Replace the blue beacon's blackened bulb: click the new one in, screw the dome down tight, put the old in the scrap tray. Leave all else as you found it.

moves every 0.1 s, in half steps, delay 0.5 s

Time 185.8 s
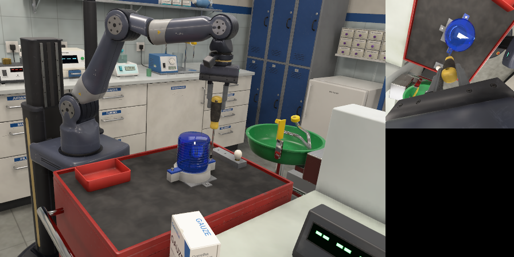C519 R520560494501600500400501503031e442508527

R495504493500384500500
R497504492499384498500
R498504494499384498500
R500504494499382498500
R500504494499384498500
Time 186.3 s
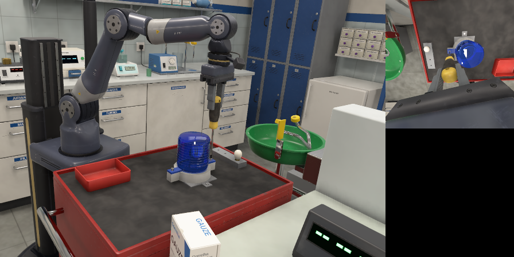C519 R519560493501600501450501414031e441507527

R502504495499386498500
R502504495499384498500
R503502497499392498500
R501496497499430498500
R499488498500482500500
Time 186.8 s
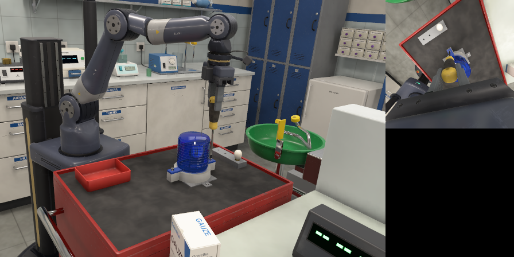C519 R518560492500600501544501410031e442508527

R497486499498542501500
R494494502498590501500
R493496505500610500500
R493498505500614500500
R495498504500614500500
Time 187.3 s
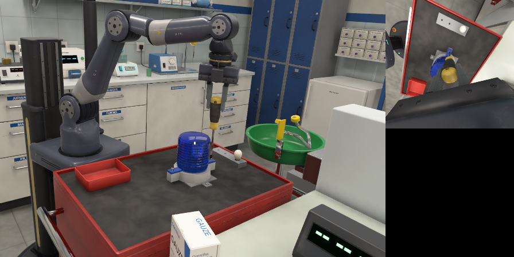C519 R519560491500600501598500481031e443508526

R496498506500612500500
R498498505500614500500
R498498505501614502500
R499498504501614502500
R501498504498612501500
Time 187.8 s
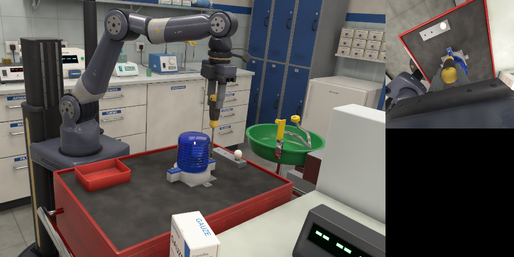C519 R518559492500600500549500413031e442508527

R501498504498612501500
R501498502500614500500
R501498502500614500500
R503498501500614500500
R502498499500614500500
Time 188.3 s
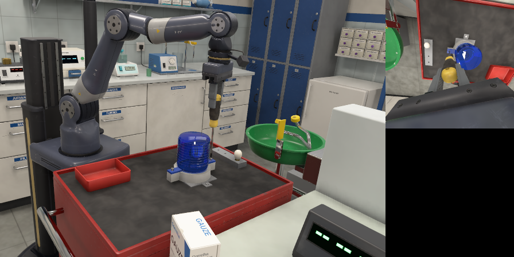C519 R519559493500600500446501416031e442507527

R501498497500614500500
R501498497499616503500
R501498497499616503500
R501498496498614501500
R499498496500614500500
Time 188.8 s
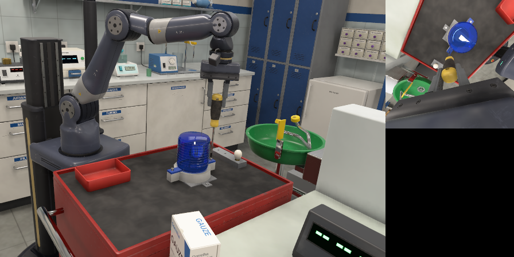C519 R520559494501600500400501507031e442508527

R499498496500614500500
R498500494498606501500
R497506497498566501500
R497514499500524500500
hold
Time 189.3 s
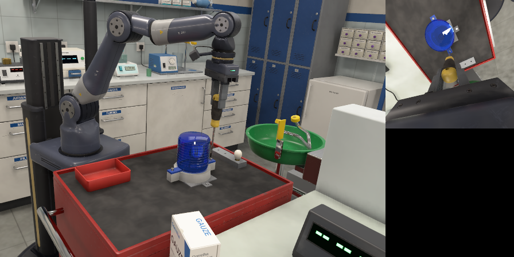C519 R521559493500600500460500592031e444509527

hold
R498504501
hold
R498504501500492500500
R499504503500452500500
